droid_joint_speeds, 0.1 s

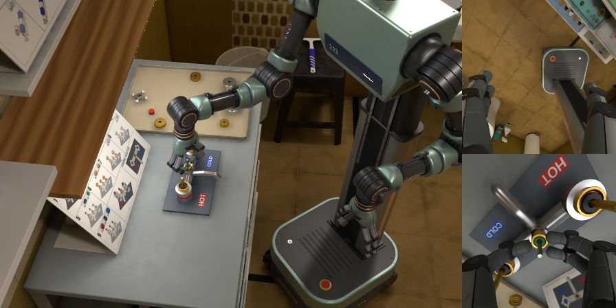R joints 22 -4 80 -4 -102 -11, 537 -208 924, 1 0 -100, 98 20 1, 18, tips 0 -18 129, 12 17 131, -12 17 131. L joints -32 6 130 7 -98 91, 243 249 896, -1 -2 -100, -7 -100 2, 126, tips 0 75 145, 12 -74 147, -12 -74 147. Torso joints 854. Base. Camera 996 778 2244, -34 -55 -76, -84 54 -1

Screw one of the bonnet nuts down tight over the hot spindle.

[0.02, -0.02, 0.10, -0.02, -0.12, 0.00, 0.86, 0.000, 0.000, 0.000, 0.000, 0.000, 0.000, 0.000, 0.000, 0.000, -0.01, 0.01, 0.00, 0.01, 0.01, 0.01, 0.00, 0.000, 0.000, 0.000, 0.000, 0.000, 0.000, 0.000, 0.000, 0.000, 0.001, 0.000, 0.000, 0.00]
